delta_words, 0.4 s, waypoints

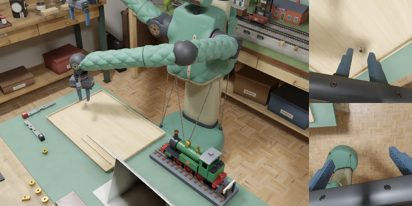R -407 718 1726, 0 100 0, -79 0 61, 110. L -352 979 1352, 0 100 0, -99 0 16, 30. Base. Camera 1047, 0 60 80, 100 -1 0

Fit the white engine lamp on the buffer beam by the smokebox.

R tipaway 0 L left 2 down 35 away 2 ccw 2 B500500500
